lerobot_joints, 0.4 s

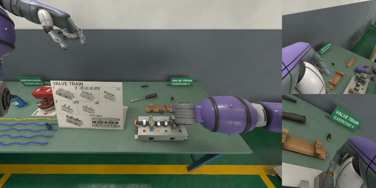R joints 88 52 -103 125 28 -84 107, 429 -183 108, 4 -1 -100, 93 -38 4, 0, tips 17 35 106, 19 55 107, 6 45 63, -10 42 56. L joints 91 41 -20 73 102 -111 13, 461 223 489, -40 -49 -78, -77 64 0, 25, tips 15 -19 125, 15 -75 125, 6 -43 74, -10 -40 66. Torso joints 513. Base. Head 0 42. Camera 117 0 575, 74 0 -67, 0 -100 0
{"right_j1.pos": 87.6, "right_j2.pos": 51.6, "right_j3.pos": -102.7, "right_j4.pos": 125.0, "right_j5.pos": 27.7, "right_j6.pos": -84.5, "right_j7.pos": 106.8, "right_grip.pos": 0, "right_thumb_x.pos": 16.8, "right_thumb_y.pos": 35.4, "right_thumb_z.pos": 105.9, "right_index_x.pos": 19.3, "right_index_y.pos": 55.0, "right_index_z.pos": 107.5, "right_middle_x.pos": 6.4, "right_middle_y.pos": 44.8, "right_middle_z.pos": 63.4, "right_ring_x.pos": -10.0, "right_ring_y.pos": 42.4, "right_ring_z.pos": 55.9, "left_j1.pos": 90.6, "left_j2.pos": 40.7, "left_j3.pos": -19.8, "left_j4.pos": 72.8, "left_j5.pos": 102.3, "left_j6.pos": -110.7, "left_j7.pos": 13.1, "left_grip.pos": 26, "left_thumb_x.pos": 14.9, "left_thumb_y.pos": -19.0, "left_thumb_z.pos": 124.9, "left_index_x.pos": 14.7, "left_index_y.pos": -74.7, "left_index_z.pos": 125.5, "left_middle_x.pos": 6.4, "left_middle_y.pos": -43.3, "left_middle_z.pos": 74.4, "left_ring_x.pos": -9.9, "left_ring_y.pos": -40.2, "left_ring_z.pos": 65.8, "t1.pos": 513.1, "forward.pos": 0.0, "left.pos": 0.0, "turn_left.pos": 0.0, "pan.pos": -0.1, "tilt.pos": 42.3}

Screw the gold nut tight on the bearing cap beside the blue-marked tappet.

{"right_j1.pos": 82.6, "right_j2.pos": 39.0, "right_j3.pos": -94.4, "right_j4.pos": 114.8, "right_j5.pos": 39.7, "right_j6.pos": -109.5, "right_j7.pos": 132.9, "right_grip.pos": 0, "right_thumb_x.pos": 19.9, "right_thumb_y.pos": 43.6, "right_thumb_z.pos": 101.9, "right_index_x.pos": 20.5, "right_index_y.pos": 47.1, "right_index_z.pos": 102.8, "right_middle_x.pos": 6.4, "right_middle_y.pos": 44.8, "right_middle_z.pos": 62.4, "right_ring_x.pos": -10.0, "right_ring_y.pos": 43.3, "right_ring_z.pos": 55.9, "left_j1.pos": 90.3, "left_j2.pos": 40.7, "left_j3.pos": -19.9, "left_j4.pos": 72.6, "left_j5.pos": 102.3, "left_j6.pos": -110.6, "left_j7.pos": 12.9, "left_grip.pos": 26, "left_thumb_x.pos": 15.0, "left_thumb_y.pos": -19.0, "left_thumb_z.pos": 124.9, "left_index_x.pos": 14.6, "left_index_y.pos": -74.5, "left_index_z.pos": 125.4, "left_middle_x.pos": 6.3, "left_middle_y.pos": -43.4, "left_middle_z.pos": 74.6, "left_ring_x.pos": -9.9, "left_ring_y.pos": -40.2, "left_ring_z.pos": 65.8, "t1.pos": 513.9, "forward.pos": 0.1, "left.pos": 0.1, "turn_left.pos": 0.0, "pan.pos": -0.1, "tilt.pos": 42.3}
